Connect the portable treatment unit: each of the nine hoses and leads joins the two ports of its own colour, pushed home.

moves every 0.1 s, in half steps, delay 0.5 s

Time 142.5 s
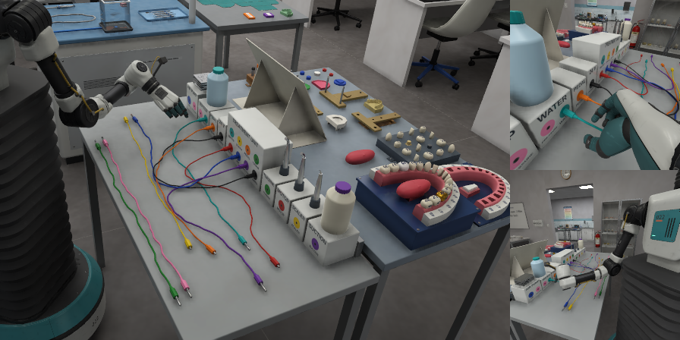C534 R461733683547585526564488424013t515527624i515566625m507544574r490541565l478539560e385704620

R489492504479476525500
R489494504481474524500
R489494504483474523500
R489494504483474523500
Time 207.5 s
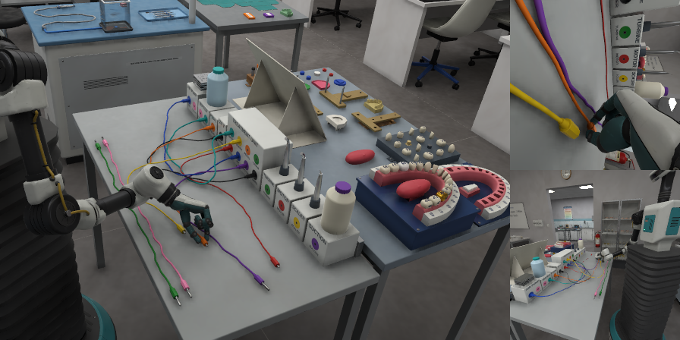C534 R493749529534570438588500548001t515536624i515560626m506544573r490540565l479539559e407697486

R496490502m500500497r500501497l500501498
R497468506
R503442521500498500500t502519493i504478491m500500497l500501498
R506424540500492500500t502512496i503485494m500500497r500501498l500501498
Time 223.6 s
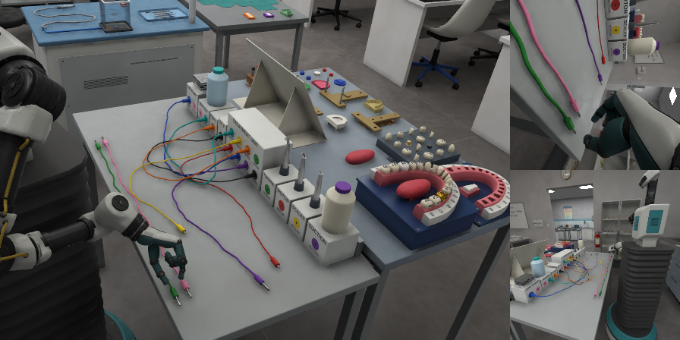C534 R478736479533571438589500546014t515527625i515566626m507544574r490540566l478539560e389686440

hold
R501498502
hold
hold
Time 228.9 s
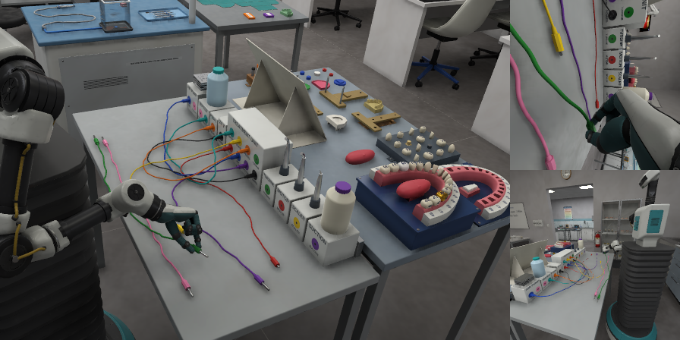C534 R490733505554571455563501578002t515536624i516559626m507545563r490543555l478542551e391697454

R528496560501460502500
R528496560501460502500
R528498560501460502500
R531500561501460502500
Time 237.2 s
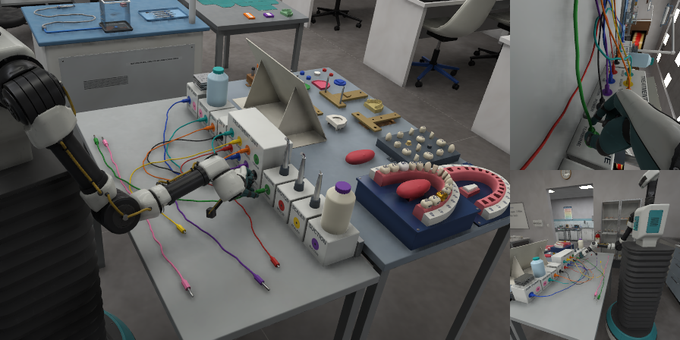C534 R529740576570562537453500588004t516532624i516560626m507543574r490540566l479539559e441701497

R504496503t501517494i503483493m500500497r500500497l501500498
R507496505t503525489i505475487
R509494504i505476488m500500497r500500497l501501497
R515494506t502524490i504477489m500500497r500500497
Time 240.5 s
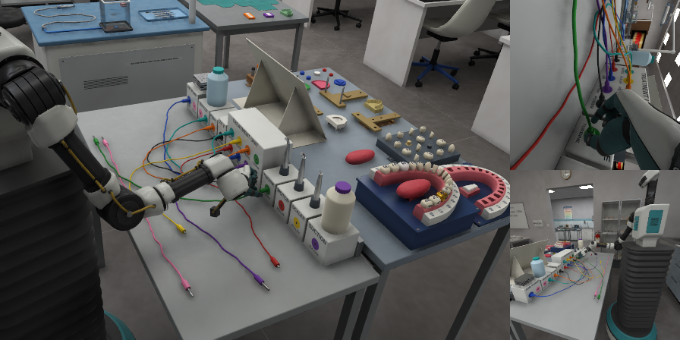C534 R532739577570562537453500588008t515530624i515564625m506543574r490540565l479539559e443699499

R508462468505536504500
R510472465505538504500
R510482460503538505500
R508490457501538506500
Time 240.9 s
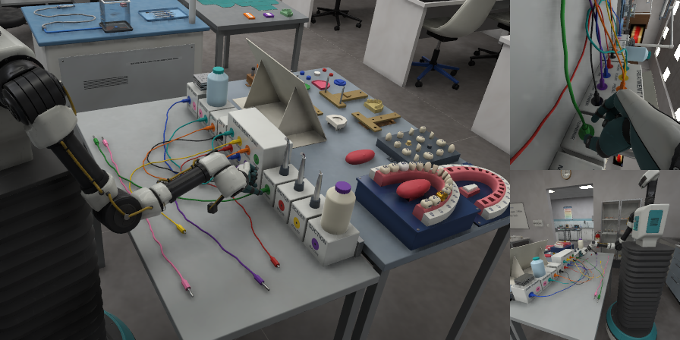C534 R532734574572562532462498592012t515527625i515566625m506543575r490540566l479539559e440701496

R508500452499538507500
R508504452498538505500
R507508451496538505500
R505510450496538505500
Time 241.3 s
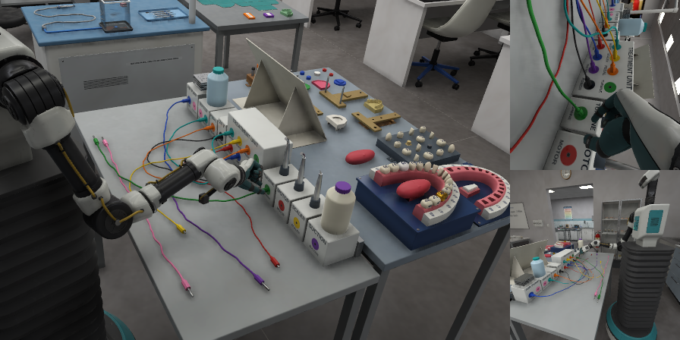C534 R534728566576564514487493599012t515527625i515566625m506543575r490540566l479539559e436703494

R505512450496540505500
R505510451496540505500
R505506454496538502500
R507502455498538501500
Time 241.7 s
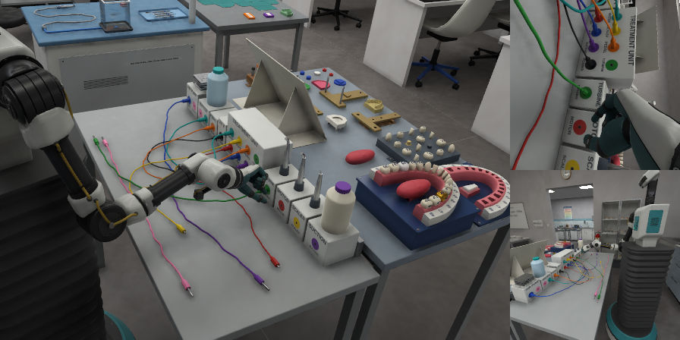C534 R536729557574567496511494599012t515527625i515566625m506543575r490540566l479539559e433704493

R507500455501538502500
R510498456501540502500
R514498458501538502500
R514498458501538502500
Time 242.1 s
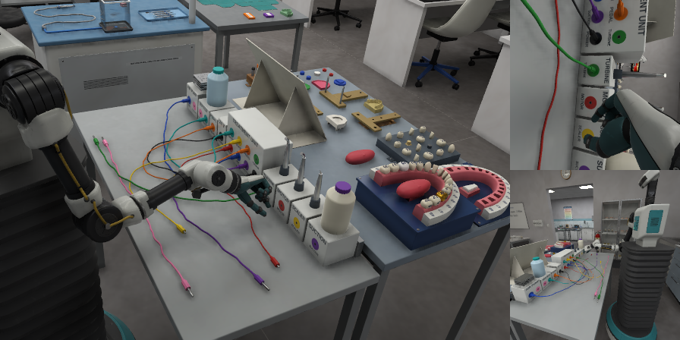C534 R537732545567569474538498593012t515527625i515566625m506543575r490540566l479539559e431705493

R513498457503538501500
R512500455501540502500
R512502455501538502500
R509504454498538501500
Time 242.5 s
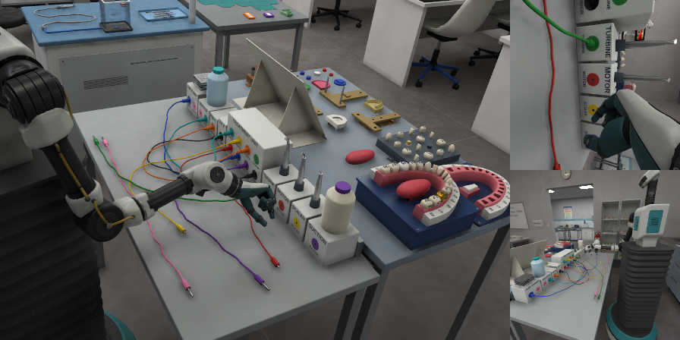C534 R539733534555570456564498577012t515527625i515566625m506543575r490540566l479539559e432704494

R507506455498534501500
R504508461496530502500
R502508470496524500500
R499508478497516499500
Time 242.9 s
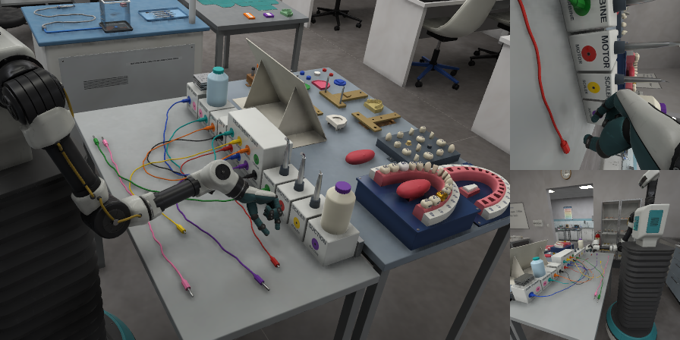C534 R542733525542572445581498559012t515527625i515566625m506543575r490540566l479539559e435703495

R498506488498508501500
R498500496500504500500
hold
hold
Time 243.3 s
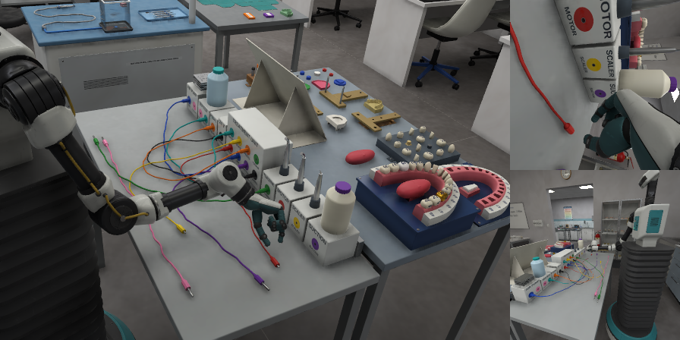C534 R543736515526571435593500537012t515527625i515566625m506543575r490540566l479539559e440701497

hold
R500510500500498500500
R502524499500496500500
R501534497500494500500
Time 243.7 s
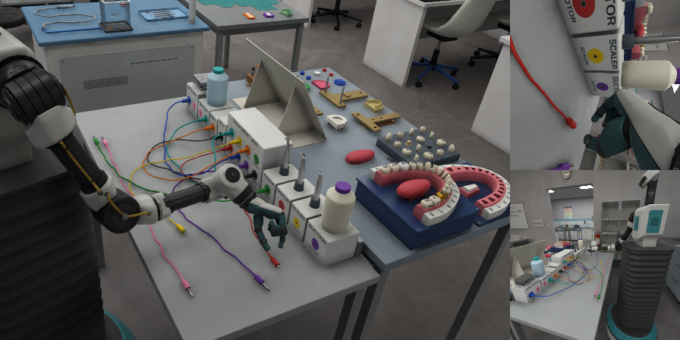C534 R543737514523571433595500533012t515527625i515566625m506543575r490540566l479539559e441701498

R501538497
R501534497
R500528500500498500500
R498520501
R498512501
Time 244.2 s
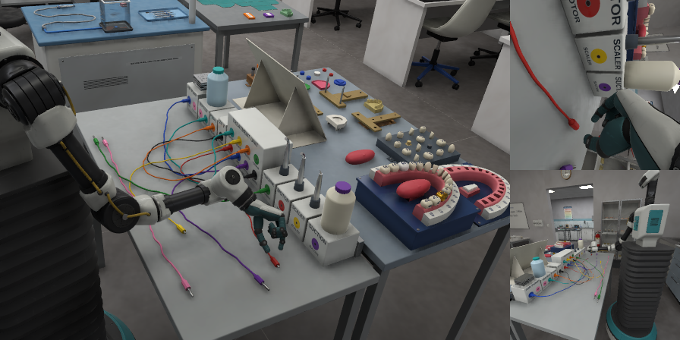C534 R543739514524571433594500534012t515527625i515566625m506543575r490540566l479539559e440701498

R498504501
hold
hold
Rt501507500i500497501
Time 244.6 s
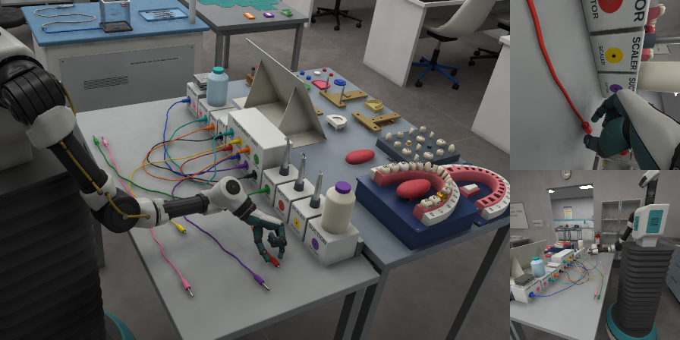C534 R544747513525571434593500536012t515527625i515566625m506543575r490540566l479539559e440701498

hold
Ri500495500
Rt501506500i501493500
Rt500505500i501492500
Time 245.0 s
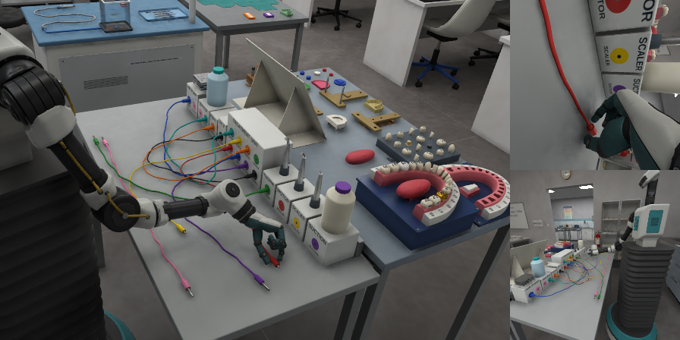C534 R544749513526571434593500536013t514527625i515566625m506543575r490540566l479539559e440701499

Rt500506499i501492499
R496502497i501492498
Rt502513495i503483494m500500498r500500498l500501499
Rt503522491i505475489m500500497r500500497l501500497
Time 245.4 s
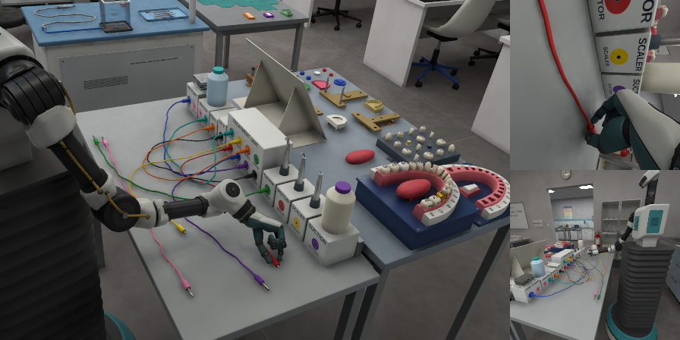C534 R544749514526571434593500536004t515534625i515563626m506543574r490540566l479539559e440701499

Rt503524490i505473488
Rt503524490m500500497r500500497l501500497
Rm500500497r500500497
Rt503524490m500500497l500500498
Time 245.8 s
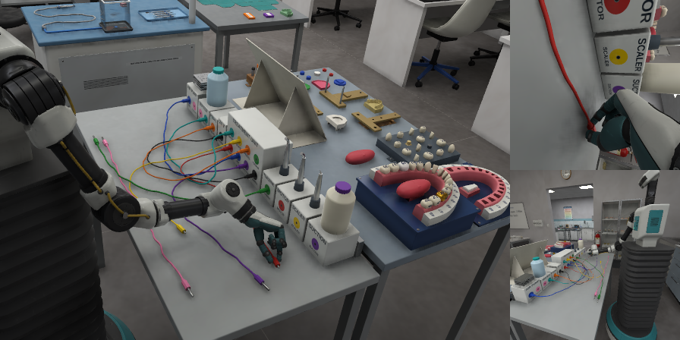C534 R544749514526571434593500537001t515536625i515561627m506543574r490540566l479539559e441701499

Rm500500497r500500497l500500498
hold
Rm500500497r500501497l500501498
R494490501
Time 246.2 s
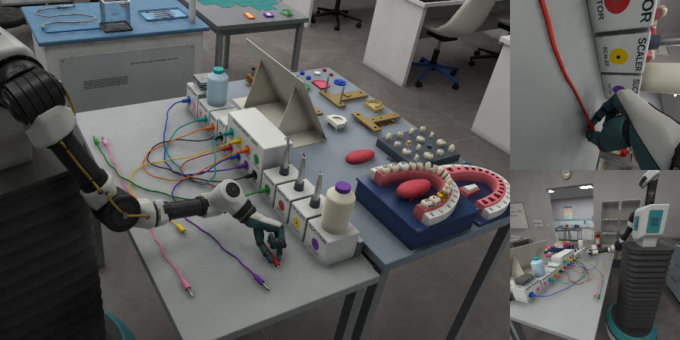C534 R544749514526571434593500536000t515537624i516559626m506543570r490540562l479539555e441701499

R492468507m500500497l500501498
R492450518500492500500t503521492i504477491m500500497r500501498
R487446530500478500500t502514495i502484494l500501499
R481456533500468500500t502511496i502487495m500501498r499501499
R482468530500462500500r499501499
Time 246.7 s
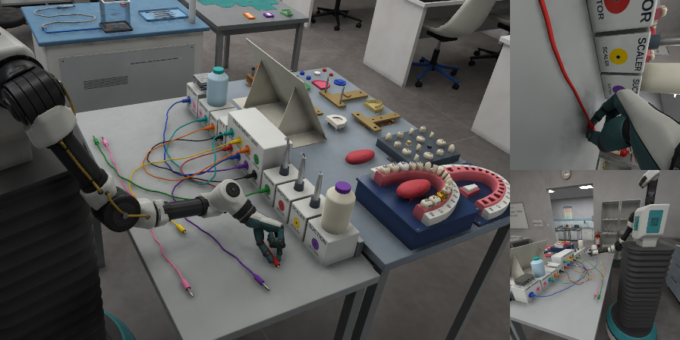C534 R544748514526571434593500536000t515537624i516559626m506544566r490541558l479540552e440701499

R487476526500460500500t502512496i502487496r499502499l500501500
R488482525500462500500
R488484525500462500500
R487486523500462500500
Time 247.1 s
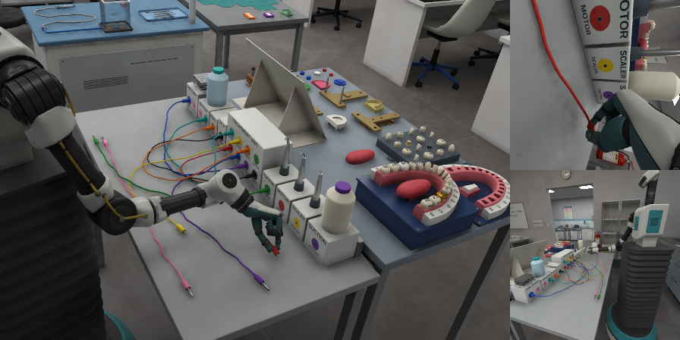C534 R543740518532571437589500545000t515536624i515559626m506544564r490542556l478541551e438702497

R489486522500462500500
R489490522500462500500
R491492521500460500500
R491492521500460500500
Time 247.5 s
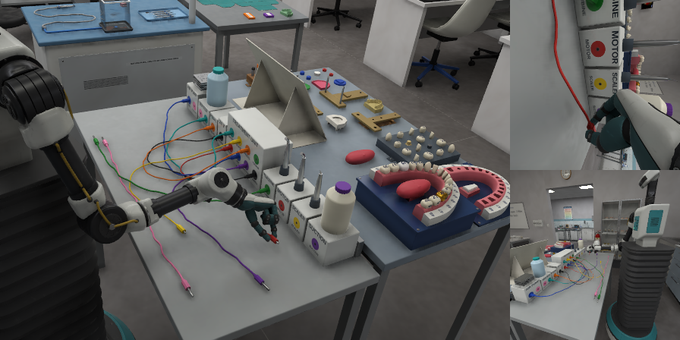C534 R540736524550571450571500571002t515536624i516559626m506545563r489543556l478542551e433704489

R492492523500462500500
R494492522500462500500t501513496
R494494522501460502500
R494494522501460502500t502515495i503485494
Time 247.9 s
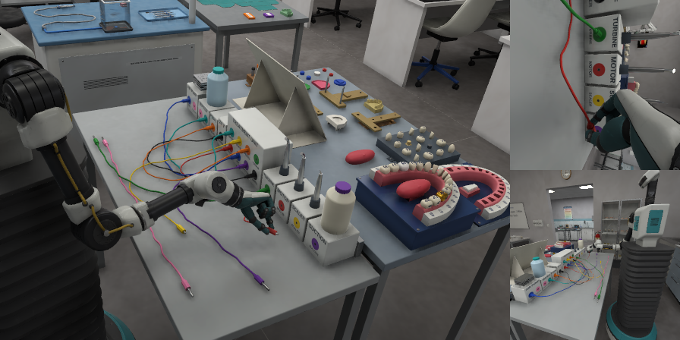C534 R539734529562571465549501587002t515536624i516559626m506545563r489543556l478542551e432703482

R494494522500462500500t502518494i503482493
R495496523500462500500t502520493i503480492
R495498523501460502500t502518494i503482494
R496498525501460502500t502515495i503485495
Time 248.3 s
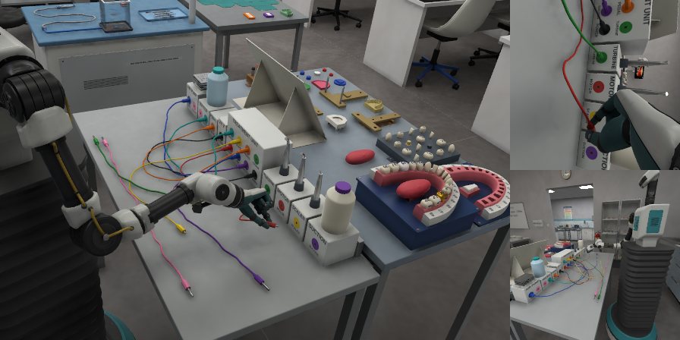C534 R538733534568570481526501597002t515536624i516559626m506545563r489543556l478542551e434702478

R497498524500462500500t502517494i503482493
R498500526500462500500t502515495i502484494
R500502530501460502500t502517494i503482493
R502504533501460502500t502515495i503485495
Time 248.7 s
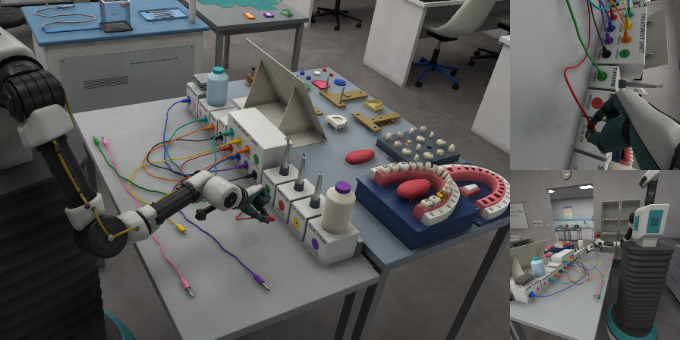C534 R537733540571571503495501600001t515536624i516559626m506545563r489543556l478542551e440697471

R507508537500466500500t502517494i503482493
R511516542500474500500t502515495i502484494
R515518540500482500500t502512496i501487495
R516518530i501487496
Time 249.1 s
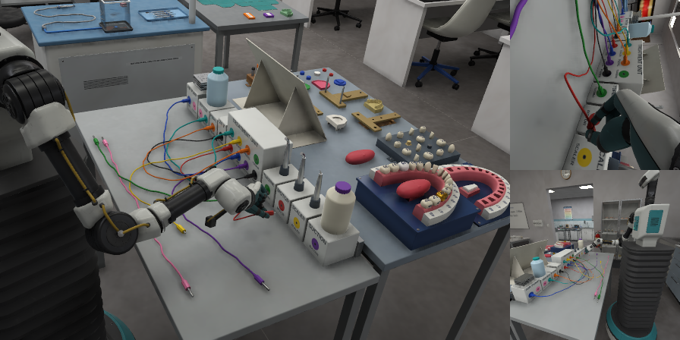C534 R537734546567571522468501595001t515536624i516559626m506545563r489543556l478542551e447693472

R511514517500498500500
hold
hold
R497496499500500500500
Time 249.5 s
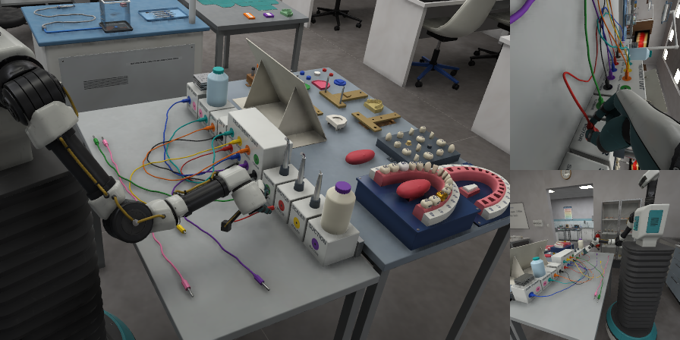C534 R539737553562571535451500587001t515536624i517559626m506545563r489543556l478542551e452692479

hold
hold
R503494505
R507494510500502500500
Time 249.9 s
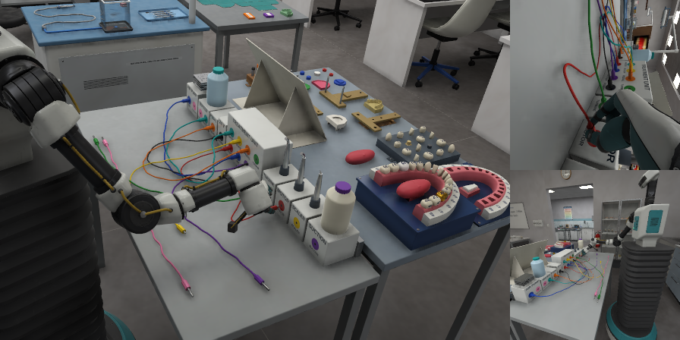C534 R541740557561571536449500586001t515536624i516559626m506545563r489543556l478542551e455691487

R507494510
R505496504
R501496502
R501494502
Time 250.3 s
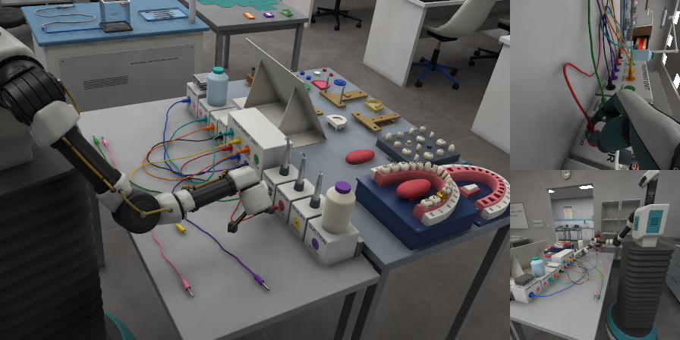C534 R541740557561571536449500586001t516536624i516559626m506545563r489543556l478542551e455691487

hold
R501496502
R502496504
R505496504t501514496i502485495
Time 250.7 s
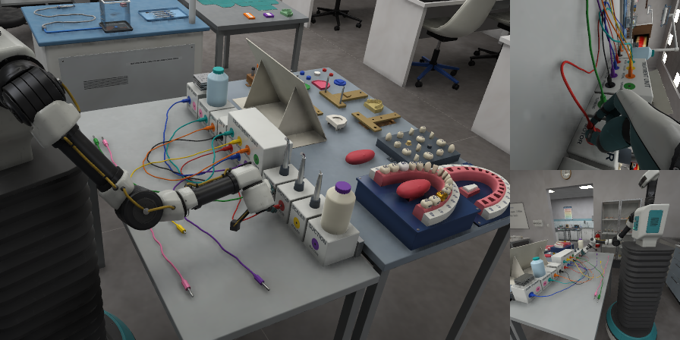C534 R543739558561571536449500586001t516536624i516559626m506545563r489543556l478542551e456690489

R505494504501498497500t501516495i503483494
R507494505t500518494i503481493
R510496506t501520492i504478491
R510496506500498500500t501522491i504476490
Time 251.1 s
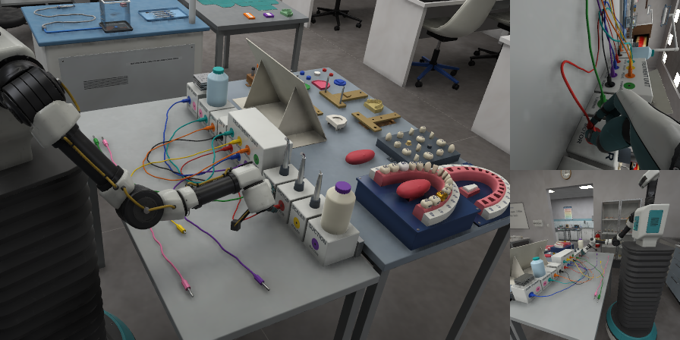C534 R544739558561571536449500586001t516536624i516559626m506545563r489543556l478542551e457690490

R507496505t501524490i504474488
hold
hold
hold
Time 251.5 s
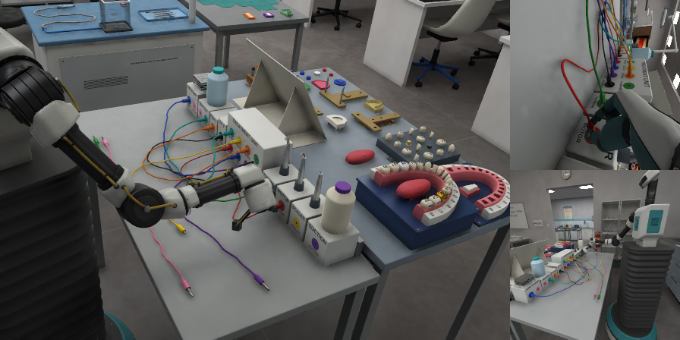C534 R544739558561571537448500586001t517537624i516559626m506545563r489543556l478542551e457690491

R510496506t502534483i507465481
R514494508501498497500t502537480i508462478
R516492509501494497500
R519492510501494497500i508461477
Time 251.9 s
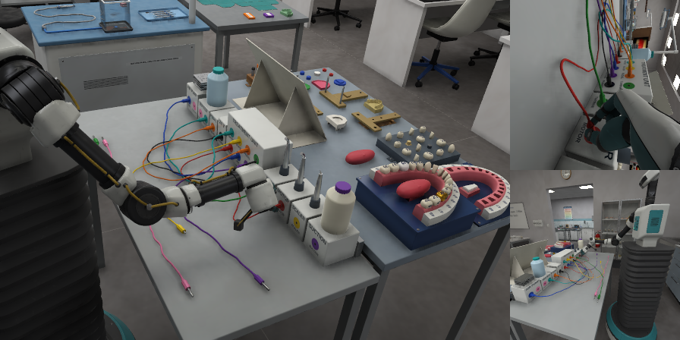C534 R545739559560571537447500585000t517537624i516559626m506545563r489543556l478542551e458689492

R522494511502494499500
R520496512500496500500
Rt502536480
hold
hold
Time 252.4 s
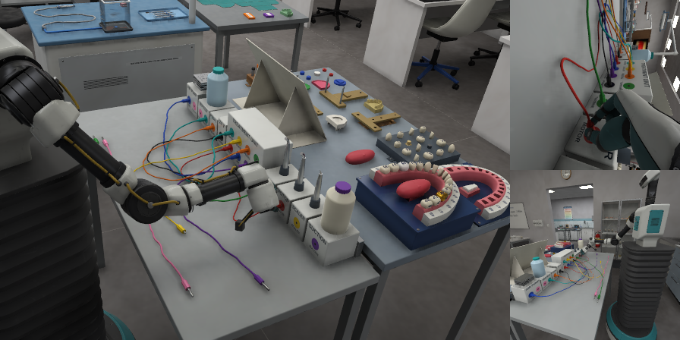C534 R545739559559571539445500583000t518538624i516559626m506545563r489543556l478542551e461687494

R508494507501504497500t501532484i507464481
R500496504501508497500t500530486i506466483
R494498501501510497500t500528487i506468485
R489498497501508497500t500521491i504476490
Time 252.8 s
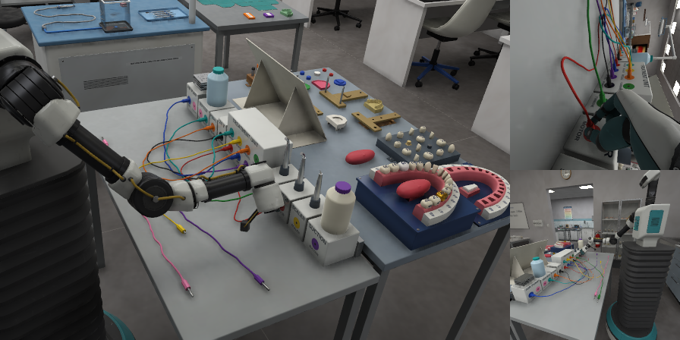C534 R546739559557572540443500582000t519538624i516560626m506545563r489543556l478542551e462685496

R490498499501506497500t501508497i501492497
Rt502500500i501501500
Rt502498500i500503500
Rt502497500i500505500
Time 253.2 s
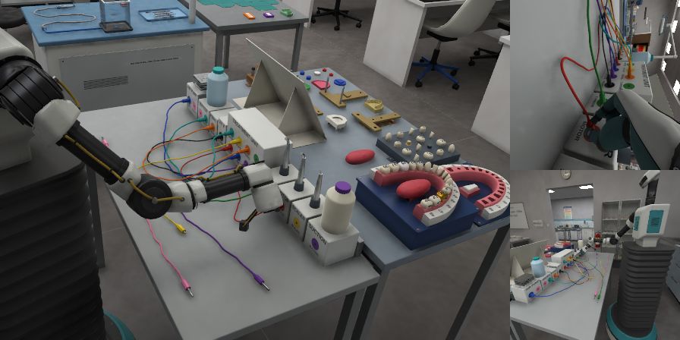C534 R546739559558571539444500583000t519538624i516559626m506545563r489543556l478542551e461686495

R495496498t499493499i499507499m500499505r500498504l501498503
Ri499504499m500499504l500499503
Rt497496500m500499508r500498507l500499504
R497492499t498498500r500500504l500499502
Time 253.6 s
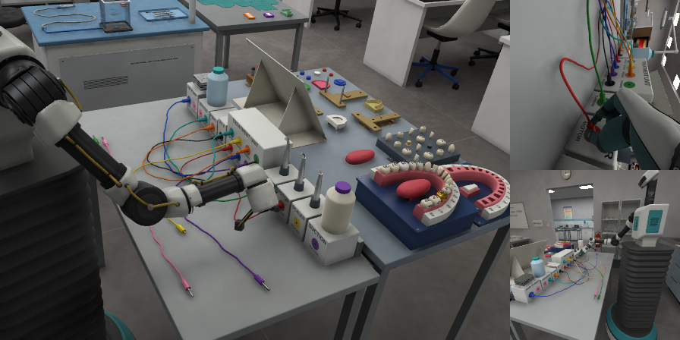C534 R545739559561570537448500585003t517535625i516561626m506545563r489543556l478542551e458689492

R489474497500496500500m500501504r500500504l501498504
R477454496500492500500t499499500m500500502l501499504
R460438506498484501500m500500502r500500502l501499503
R443434517498476501500m500500502r500500502
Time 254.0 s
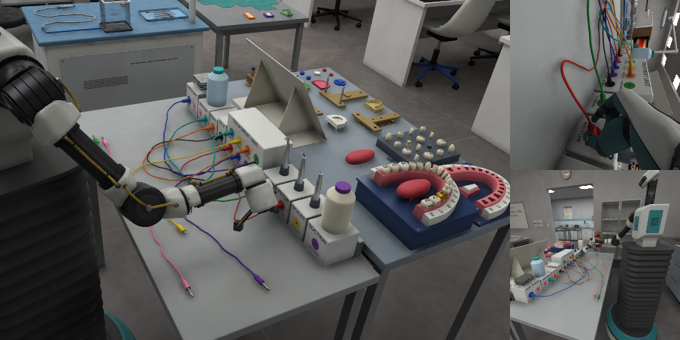C534 R545739559561570537448500585011t517529624i515567625m506544566r490542559l478541553e458689491

R426454536498472501500m500500502l500500501
R417474548498472501500r500499501
R411478553499472503500
R413468550499474503500
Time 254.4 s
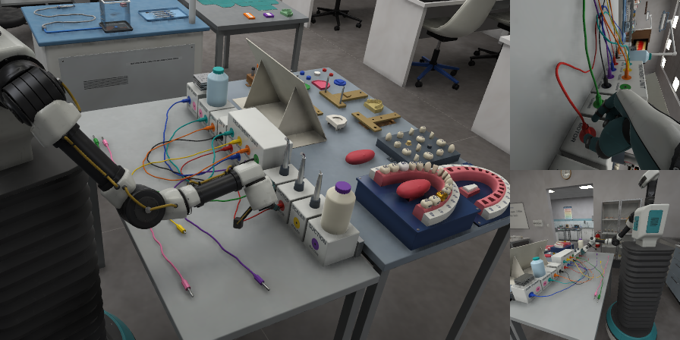C534 R542733558559571539445500583013t515527624i515567625m506543572r490541564l478539558e457690486

R413456541499474503500l501500500
R414450535496474502500
R422458533496476502500
R431470536497478504500
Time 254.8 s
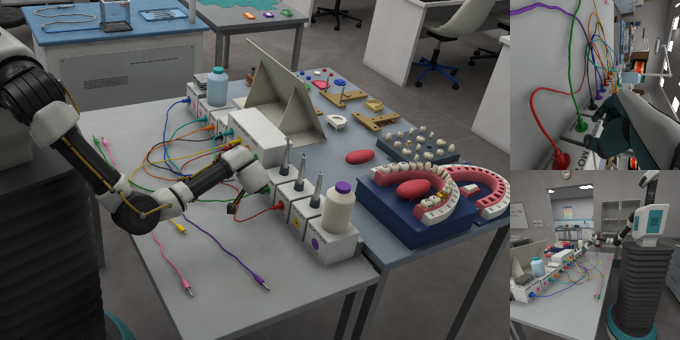C534 R526725566550571549430501571013t515527624i515567625m506543574r490541566l478539559e453693487

R444482535500484504500
R459490529501490502500
R476496515
hold
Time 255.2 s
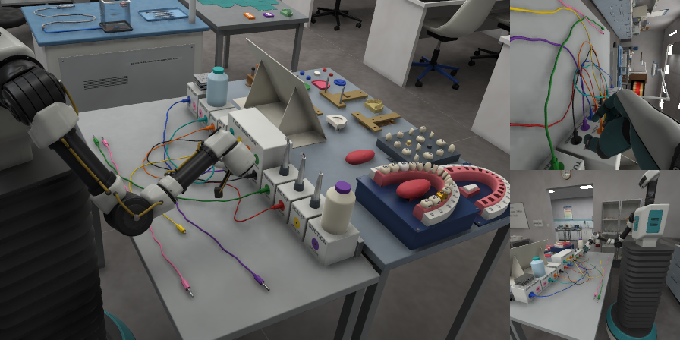C534 R509717575540573556418501557013t515527624i515567625m506543574r490540566l479539559e449696491

hold
hold
hold
B499501503
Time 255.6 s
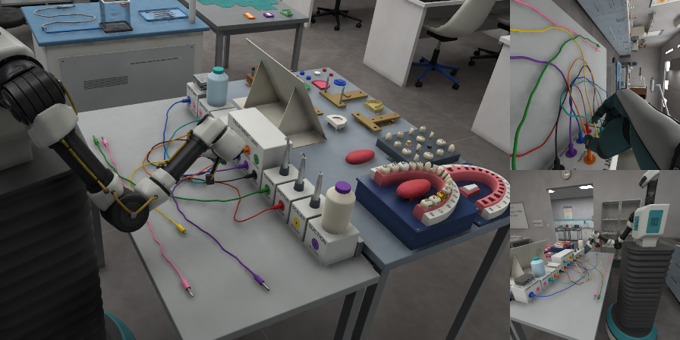C534 R498714581533574559413500549013t515527624i515567625m506543574r490540566l479539559e446698496

B496502513
R496496502 B491505528
B486508542
B482510554
